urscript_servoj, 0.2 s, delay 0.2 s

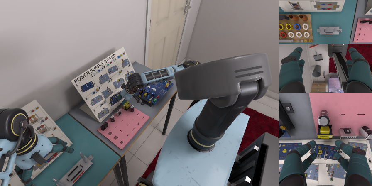R joints 64 53 -76 113 -128 77 150, 518 -195 86, 42 0 -91, -1 100 -1, 46, tips 18 -31 131, 19 31 131, -19 31 131, -19 -31 131. L joints 126 69 -98 116 -67 107 -41, 383 282 319, 0 0 -100, 0 -100 0, 112, tips 19 66 131, 19 -66 131, -19 -66 131, -19 66 131. Torso joints 679. Base. Camera 70 247 814, 41 -55 -73, -79 -61 2
servoj([1.1197, 0.9310, -1.3264, 1.9804, -2.2410, 1.3412, 2.6260]) # right
rq_move(149) # right
set_thumb([0.018, -0.031, 0.131]) # right
set_index([0.019, 0.031, 0.131]) # right
set_middle([-0.019, 0.031, 0.131]) # right
set_ring([-0.019, -0.031, 0.131]) # right
servoj([2.1994, 1.2065, -1.7186, 2.0206, -1.1702, 1.8647, -0.7127]) # left
rq_move(0) # left
set_thumb([0.019, 0.066, 0.131]) # left
set_index([0.019, -0.066, 0.131]) # left
set_middle([-0.019, -0.066, 0.131]) # left
set_ring([-0.019, 0.066, 0.131]) # left
set_torso([0.679])
set_base([0.000, 0.000, 0.0000])

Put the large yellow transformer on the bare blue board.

servoj([1.1166, 0.9376, -1.3261, 1.9823, -2.2412, 1.3349, 2.6229]) # right
set_index([0.019, 0.032, 0.131]) # right
set_base([0.000, 0.000, -0.0002])
